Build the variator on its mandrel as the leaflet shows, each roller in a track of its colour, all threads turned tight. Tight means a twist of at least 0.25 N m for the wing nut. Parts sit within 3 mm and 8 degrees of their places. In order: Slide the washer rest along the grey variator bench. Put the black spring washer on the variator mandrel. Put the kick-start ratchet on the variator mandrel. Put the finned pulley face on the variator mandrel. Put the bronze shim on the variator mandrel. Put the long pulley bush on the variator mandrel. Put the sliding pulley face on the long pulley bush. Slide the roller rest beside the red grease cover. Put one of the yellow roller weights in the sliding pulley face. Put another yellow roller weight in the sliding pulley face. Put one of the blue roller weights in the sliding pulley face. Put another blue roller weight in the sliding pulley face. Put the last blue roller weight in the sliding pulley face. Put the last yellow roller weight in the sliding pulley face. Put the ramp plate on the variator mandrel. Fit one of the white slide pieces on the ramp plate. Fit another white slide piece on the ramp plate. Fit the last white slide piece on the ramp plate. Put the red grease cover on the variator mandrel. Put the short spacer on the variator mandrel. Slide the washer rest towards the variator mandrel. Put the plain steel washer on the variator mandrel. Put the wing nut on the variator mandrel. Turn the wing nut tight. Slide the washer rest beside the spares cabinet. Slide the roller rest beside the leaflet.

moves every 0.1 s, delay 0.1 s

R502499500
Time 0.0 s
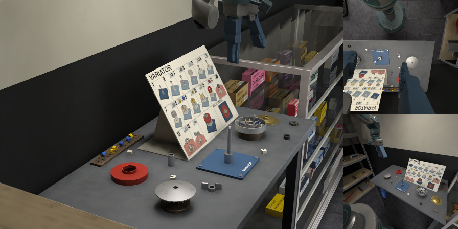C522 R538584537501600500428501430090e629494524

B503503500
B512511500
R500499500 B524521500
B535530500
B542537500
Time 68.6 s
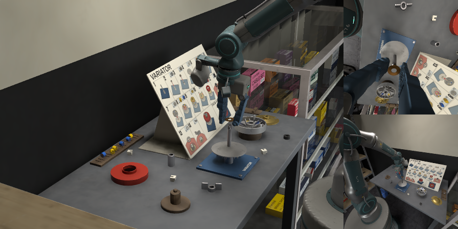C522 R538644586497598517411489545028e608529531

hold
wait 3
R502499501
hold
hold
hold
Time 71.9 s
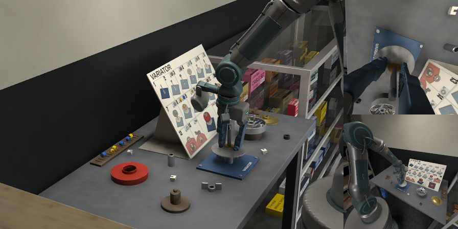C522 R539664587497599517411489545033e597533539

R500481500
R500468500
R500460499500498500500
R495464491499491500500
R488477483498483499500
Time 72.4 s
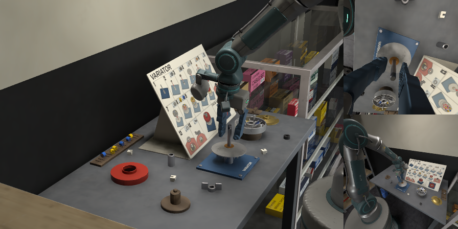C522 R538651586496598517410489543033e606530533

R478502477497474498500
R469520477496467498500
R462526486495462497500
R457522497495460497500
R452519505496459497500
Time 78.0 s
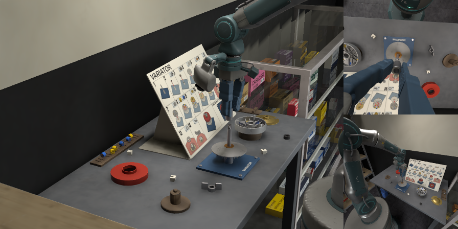C522 R541638585499600500432499427019e609529533

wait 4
R500498499
hold
hold
R501499499
hold
R501502499
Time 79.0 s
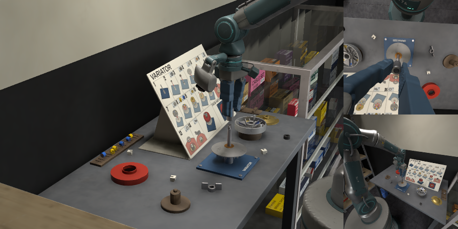C522 R541638584500600500432500427019e609529533

R501507499499500501500
R501511499
R502511500
R501511500
R501513500
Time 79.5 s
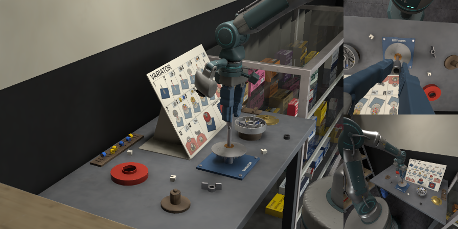C522 R541643584499600499432498427019e607530534

R501520499
R501527499
R500528500
R501523500
R501516499
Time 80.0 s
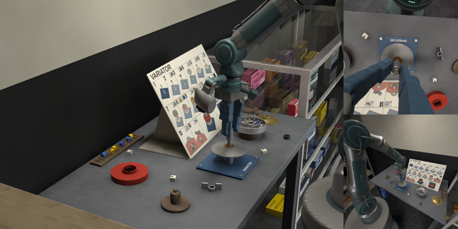C522 R541655584499600499432499427019e602531538

R501511499
R501506499
hold
hold
R501499500
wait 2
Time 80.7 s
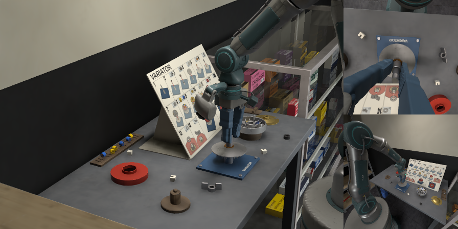C522 R541659584499600499432498427019e599532541

hold
R501499499500500500510
R501499499500500500505
hold
hold
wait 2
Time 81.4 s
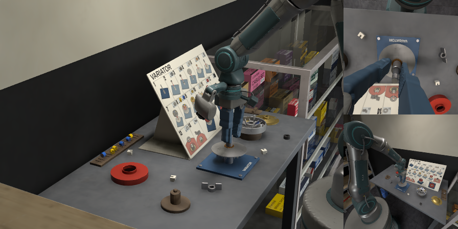C522 R541659584499600499432498427024e599532541

R500493499500500500509
R500486499
R500474499
R502465501
R505462508
R509467518499502501500
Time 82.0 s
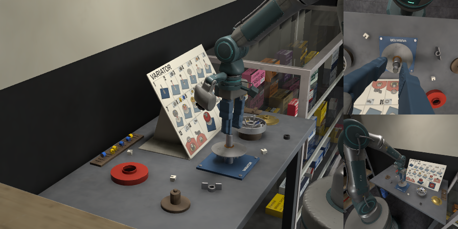C522 R541650584499600499432498427033e604531537

R514485531498504501500
R518503541497507502500
R520516546497507502500
R521518546498507503500
R521519545499506502500
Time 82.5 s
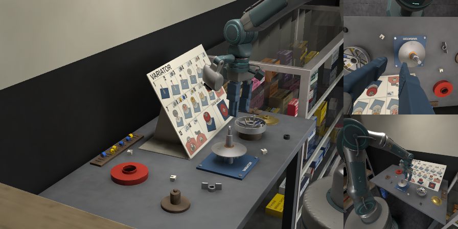C522 R548645601495600495426493433033e605531542

R520519545499507502500
R520519546499507502500
R520519545499507503500
R519517542499506503500
R516515537499505502500
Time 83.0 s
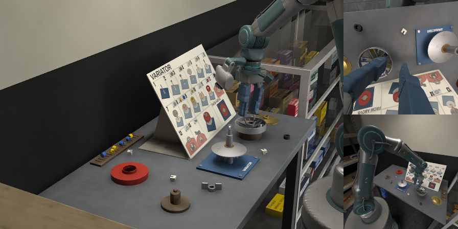C522 R559655624490599492419487443033e603537560

R512511527500504501500
R508507516
R504502507501501500500
hold
hold
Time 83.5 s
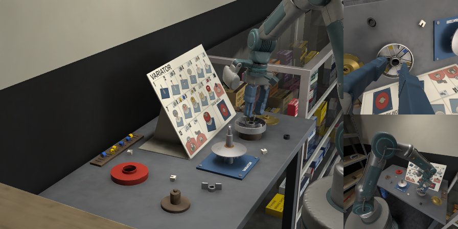C522 R565661637487599491416484448033e603542570

hold
hold
hold
R499499498
hold
hold
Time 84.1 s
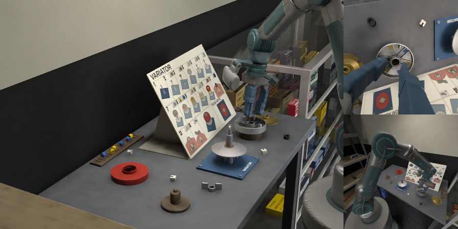C522 R565661637487599491416484448033e603542570

hold
R498504497
R496510496
R496516496
R498517498
R500514499
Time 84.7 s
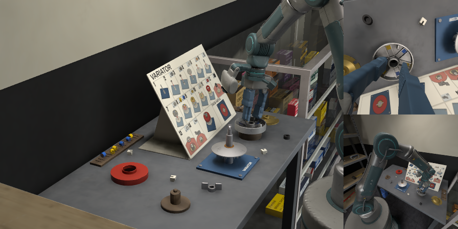C522 R563666636487599491416484448033e601544572

R501510499
hold
hold
hold
R500499498500500500467
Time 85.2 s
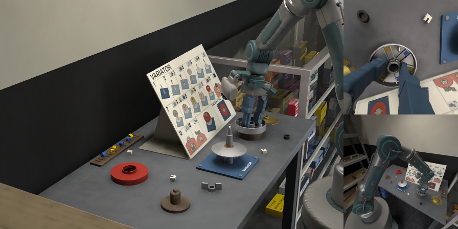C522 R563670636487599492416484448033e601544574

hold
hold
hold
hold
hold
R500494499
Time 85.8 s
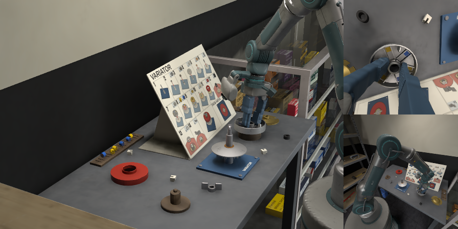C522 R563670636487599491416484448029e601544574

R499487498
R497477492500499500500
R494470483500496500500
R490467472500492500500
R485468463500490500500
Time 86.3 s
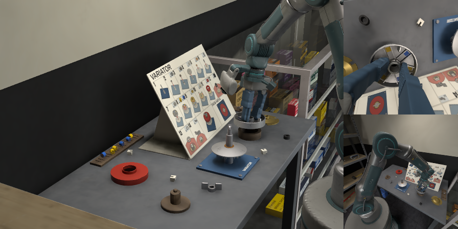C522 R562662633487599491417484446029e602541569

R483470457500489500500
R483472455500488500500
R483473455500488500500
R482474455499487500500
R482477454499487500500
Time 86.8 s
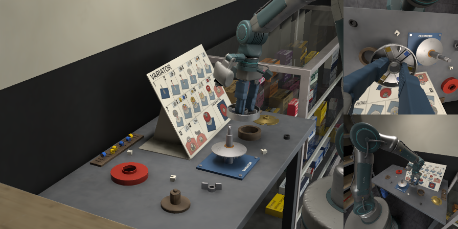C522 R553646610489599490431485429029e605533547

R481480453499488501500
R482485453499490501500
R483490456499491500500
R487495465499492500500
R491498476499494500500
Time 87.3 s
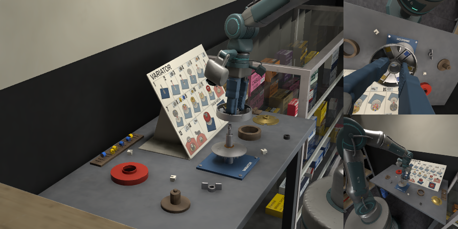C522 R544639589492599487445485418029e608530537

R495498486
R498498494
R500498498500500501500
hold
hold
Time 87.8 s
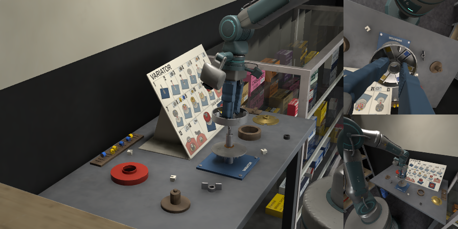C522 R541639582492599486450484415029e608530535

hold
hold
R501499500
hold
hold
R501498500
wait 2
R502506499
R502514499
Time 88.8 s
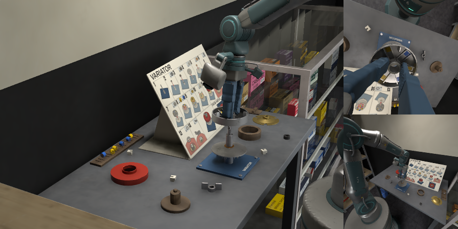C522 R541639583492599486450484415029e608530535

R502519500
R501518500
R501515499
R501511499
R501510500
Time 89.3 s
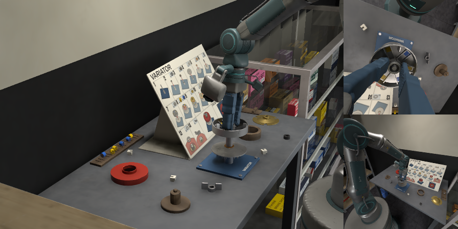C522 R541649583492599486450484415029e605531538

R501513500
R501516500
R501516499
R501512499
R501507499
